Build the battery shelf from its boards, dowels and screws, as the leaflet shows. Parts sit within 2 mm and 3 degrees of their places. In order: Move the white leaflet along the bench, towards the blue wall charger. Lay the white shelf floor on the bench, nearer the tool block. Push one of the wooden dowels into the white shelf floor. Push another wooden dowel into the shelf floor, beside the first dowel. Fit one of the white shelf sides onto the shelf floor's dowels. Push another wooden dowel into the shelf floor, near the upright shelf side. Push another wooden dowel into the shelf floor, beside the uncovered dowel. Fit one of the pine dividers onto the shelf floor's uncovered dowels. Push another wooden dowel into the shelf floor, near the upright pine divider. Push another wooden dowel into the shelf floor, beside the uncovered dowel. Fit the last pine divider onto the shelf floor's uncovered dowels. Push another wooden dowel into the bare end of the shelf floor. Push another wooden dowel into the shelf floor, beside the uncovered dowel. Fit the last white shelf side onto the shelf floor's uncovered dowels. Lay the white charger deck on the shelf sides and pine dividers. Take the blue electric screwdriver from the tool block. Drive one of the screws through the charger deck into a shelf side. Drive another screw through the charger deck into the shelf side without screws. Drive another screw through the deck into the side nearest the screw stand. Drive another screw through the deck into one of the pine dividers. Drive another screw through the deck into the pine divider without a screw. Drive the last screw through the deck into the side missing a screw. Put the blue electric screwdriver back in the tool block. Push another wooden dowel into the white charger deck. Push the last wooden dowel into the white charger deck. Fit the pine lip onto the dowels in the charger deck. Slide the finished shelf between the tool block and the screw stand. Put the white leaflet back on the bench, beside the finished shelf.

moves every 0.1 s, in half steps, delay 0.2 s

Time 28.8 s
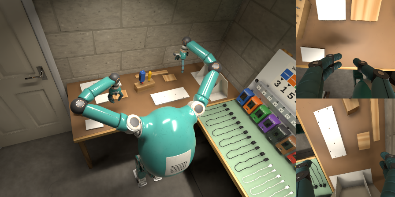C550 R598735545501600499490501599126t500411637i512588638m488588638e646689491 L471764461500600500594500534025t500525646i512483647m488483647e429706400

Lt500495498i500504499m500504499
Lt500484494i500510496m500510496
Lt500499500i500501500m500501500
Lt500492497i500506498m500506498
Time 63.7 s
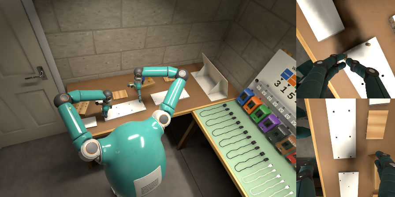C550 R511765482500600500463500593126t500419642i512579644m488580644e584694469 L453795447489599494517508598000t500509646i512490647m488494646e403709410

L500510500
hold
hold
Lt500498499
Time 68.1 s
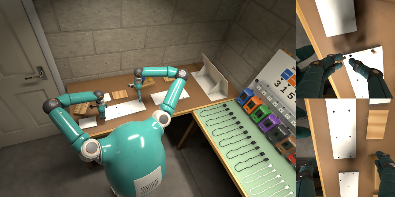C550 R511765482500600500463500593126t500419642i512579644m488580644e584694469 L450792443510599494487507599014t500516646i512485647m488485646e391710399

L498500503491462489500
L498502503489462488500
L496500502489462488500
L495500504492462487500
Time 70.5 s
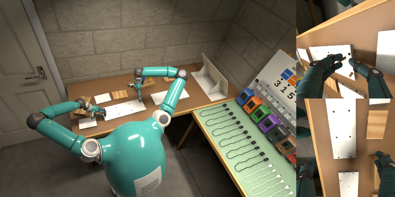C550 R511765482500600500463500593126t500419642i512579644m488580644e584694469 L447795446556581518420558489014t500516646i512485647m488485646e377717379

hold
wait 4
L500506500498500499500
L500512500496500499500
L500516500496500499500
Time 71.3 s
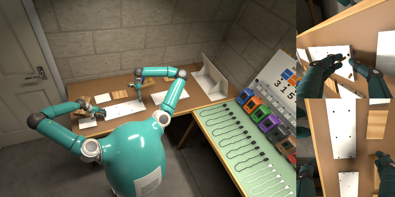C550 R511765482500600500463500593126t500419642i512579644m488580644e584694469 L447796446556581518420558489014t500516646i512485647m488485646e377717379

L501514498496500499500
L501508498
L500502500498500499500
hold
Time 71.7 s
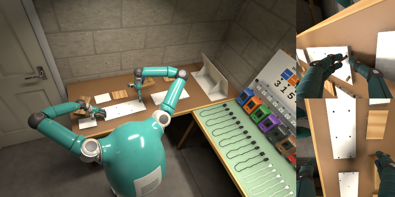C550 R511765482500600500463500593126t500419642i512579644m488580644e584694469 L448799445557581515420559487014t500516646i512485647m488485646e377719381

hold
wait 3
L500504500
L500508500
L500510500
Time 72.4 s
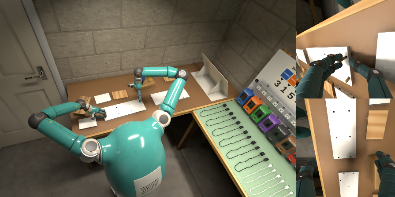C550 R511765482500600500463500593126t500419642i512579644m488580644e584694469 L448799446557581515420559487014t500516646i512485647m488485646e377719381

L500510500
L500510500
L500508500
hold
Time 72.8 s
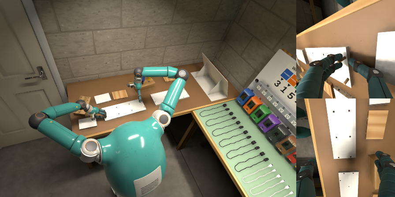C550 R511765482500600500463500593126t500419642i512579644m488580644e584694469 L448801446557581515420559487014t500516646i512485647m488485646e377720382

L500502500
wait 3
L498500499
L497502500
L496502499
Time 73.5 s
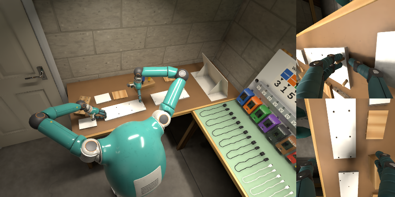C550 R511765482500600500463500593126t500419642i512579644m488580644e584694469 L448802446557581515420559487014t500516646i512485647m488485646e377721382

L496502499
Li500501500
hold
hold
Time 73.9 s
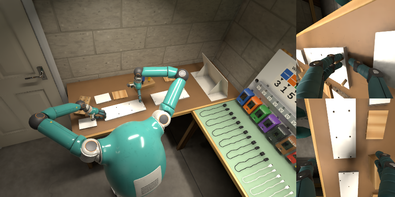C550 R511765482500600500463500593126t500419642i512579644m488580644e584694469 L447802445557581515420559487014t500516646i512484647m488485646e377721381

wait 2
L496500499
L494500498
L491500499
L491500499
L491500499
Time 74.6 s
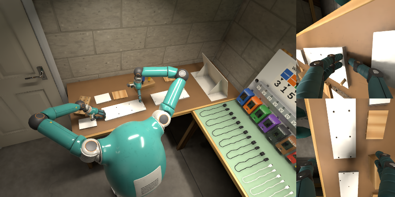C550 R511765482500600500463500593126t500419642i512579644m488580644e584694469 L446802445557581515420559487014t500516646i512485647m488485646e377721380

L491498499
L493492500
L494484498
L496478499
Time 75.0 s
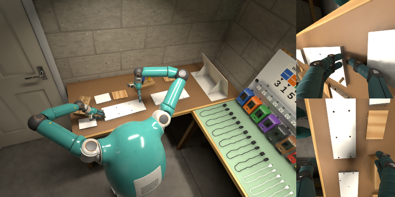C550 R511765482500600500463500593126t500419642i512579644m488580644e584694469 L444802445557581515420559487014t500516646i512485647m488485646e376721379

L496474499500500503500
L500478500497500515500
L504484501493500527500
L507484500490502535500
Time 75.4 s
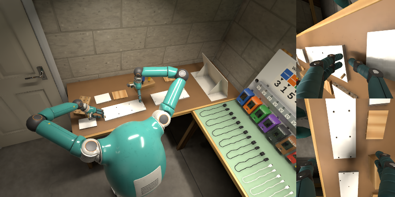C550 R511765482500600500463500593126t500419642i512579644m488580644e584694469 L443797445556582515419557486014t500516646i512485647m488485646e377717378

L506484502491500538500
L506484502490500539500
L504484501490500539500
L506484502490500539500
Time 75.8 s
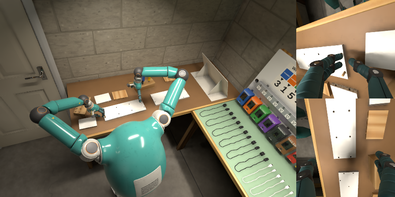C550 R511765482500600500463500593126t500419642i512579644m488580644e584694469 L443794445533594509407534484014t500516646i512485647m488485646e386704388

L507488500491500538500
L513496502493502527500
L519506504495502518500
L530508506
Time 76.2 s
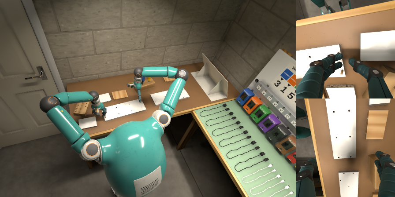C550 R511765482500600500463500593126t500419642i512579644m488580644e584694469 L444791445506600502402506483014t500516646i512485647m488485646e398695397

L539502507
L541500507
L540502506
L527510504
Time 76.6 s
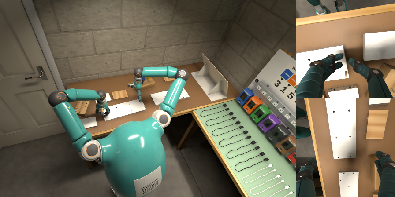C550 R511765482500600500463500593126t500419642i512579644m488580644e584694469 L451792446500600500401500483014t500516646i512485647m488485646e405695403

L513516502
L503520500
L500520500
L500524500
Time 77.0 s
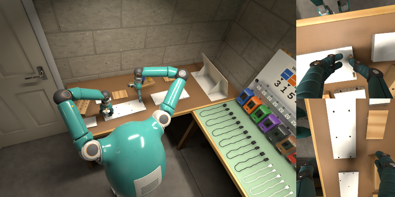C550 R511765482500600500463500593126t500419642i512579644m488580644e584694469 L456794447500600500401500483014t500516646i512485647m488485646e408696406

L502528501
L502532501e508512513
L502534501
L503536500t500501502
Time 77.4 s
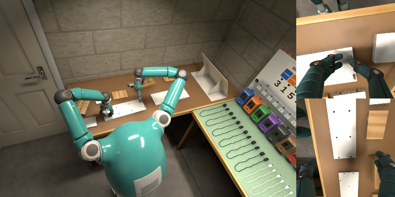C550 R511765482500600500463500593126t500419642i512579644m488580644e584694469 L455796447499600501401499483013t500515644i512485647m488485646e409696407

Lt500502503
L499502504500500500500t500505504i500498500m500498500
R499500504
Lt500506503
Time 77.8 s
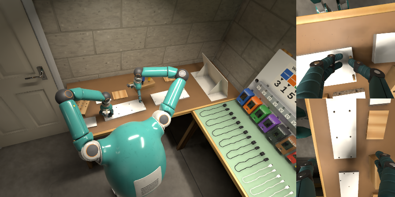C550 R511765481500600500463500593126t500419642i512579644m488580644e584694469 L455796447498600501402498483012t500515643i512485647m488485646e410695407

Lt500502501
hold
R491504496500498500500 L495494497t500499500i500501500m500502500
R471508485500496500500 L490474493t500499500
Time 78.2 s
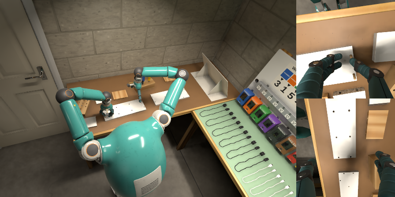C550 R511765482500600500463500593126t500419642i512579644m488580644e584694469 L455796448497600501402498483017t500518646i512484647m488483646e410695407

R448512469501488498500 L470460484t500498499
R428518457501472498500e421476516 L438462467i500501500
R413524449501460498500 L412470451498500499500
R407524448502454497500 L406474446
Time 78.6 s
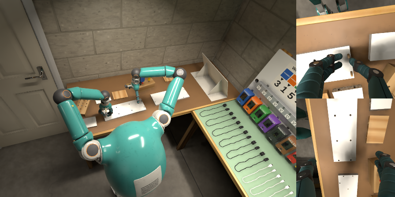C550 R506766479500600500459500591126t500419642i512579644m488580644e578693470 L453791446498600501401498483015t500517646i512484647m488485646e407693403

R410524447502452497500 L407478448498500499500
R412522448503452500500e398494502 L409476449
R412524448503454500500 L407474448
R412522448503454500500 L409474449
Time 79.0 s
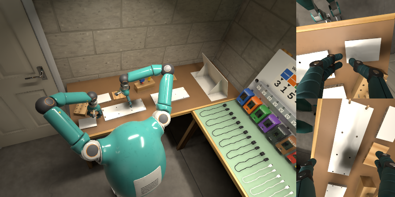C550 R484772466502600503428500570126t500419642i512579644m488580644e550689474 L431785434499600501401499483014t500516645i512485647m488485646e389691379

R410524447503452500500 L407476448498500499500e463514399
R410522447503452500500 L409476449e464526394
R412522448503454500500 L409474449e468540399
R412522448503454500500e410522472 L407476448e477540406
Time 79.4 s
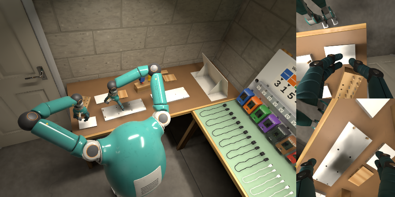C550 R465777455502600506408499540126t500419642i512579644m488580644e528692471 L411779422500600500401500483014t500516645i512485647m488485646e380695356

R412524448503452502500e414524467 L407476448e487534413
R412524448503452502500e417530464 L409474449e494532421
R413522449503454502500e421534462 L408474450500500500500e499530428
R413524449503454502500e424538459 L406476449
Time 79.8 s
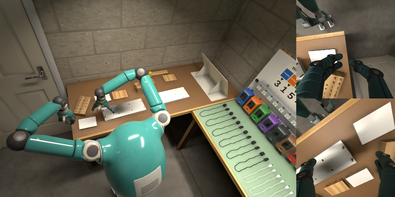C550 R446781443499600508400499506126t500419642i512579644m488580644e508698464 L391773411500600500401501483014t500516645i512485647m488485646e376703336

R415524451503460502500e427538451 L409476449
R418530453502472501500e431544449 L414478452
R434526461502484501500 L426478459
R464532478 L447488471497500500500
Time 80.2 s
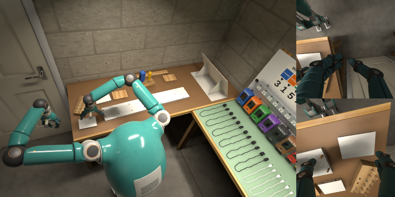C550 R427787433496600509403499475126t500419642i512579644m488580644e492706454 L371768400501600501401501483014t500516645i512485647m488485646e377709324

R484524491500498503500 L468490483
R496512499 L487494494
hold
R500500500
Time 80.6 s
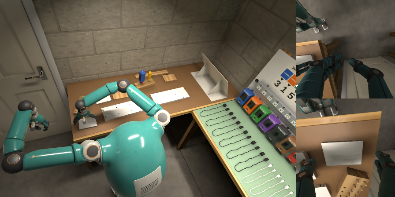C550 R419792428496599509405499470126t500419642i512579644m488580644e487711450 L361765394501600500401501483014t500516645i512485647m488485646e377711322

hold
hold
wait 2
R513510499
R523520499500502500500
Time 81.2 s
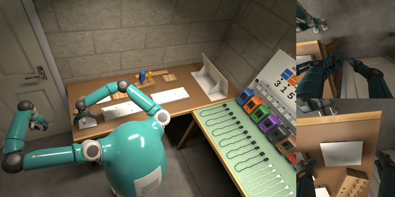C550 R419792428495599509405498470126t500419642i512579644m488580644e487711450 L361765394501600500401501483014t500516645i512485647m488485646e377711322

R517530500500502497500
R506532499501502496500
R501536498502500494500
R500536500503500495500
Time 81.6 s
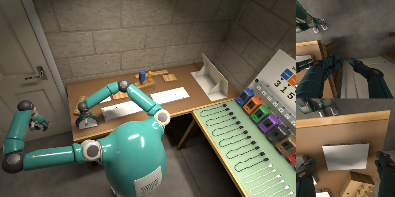C550 R423798428497599510404500471126t500419642i512579644m488580644e488713452 L361765394501600500401501483014t500516645i512485647m488485646e378711322

R500532500502500497500
R500526500501500496500e490512490
R500516500
hold
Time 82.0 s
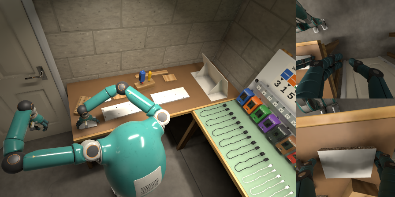C550 R422804428500599511404503471126t500419642i512580643m488580644e485717450 L361765394501600500401501483014t500516645i512485647m488485646e377711322

R500506500501500498500t500510504i500490504m500490503
Rt500513504i500487504m500487503
Rt500512503
Rt500506501i500490503m500498501
